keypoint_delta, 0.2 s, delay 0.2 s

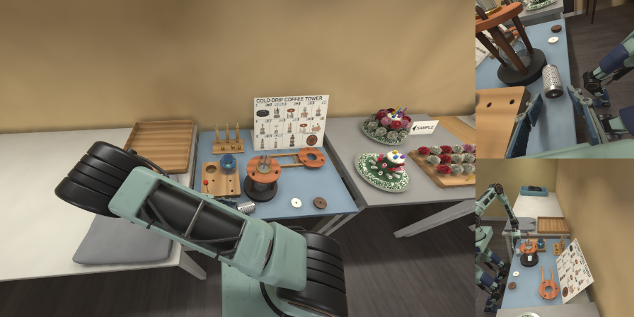R -14 730 315, 74 64 22, 29 -1 -96, 62. Base. Camera 762, 0 76 64, 100 0 0

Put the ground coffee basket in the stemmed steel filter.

R500500500507500475492500525 B500500500
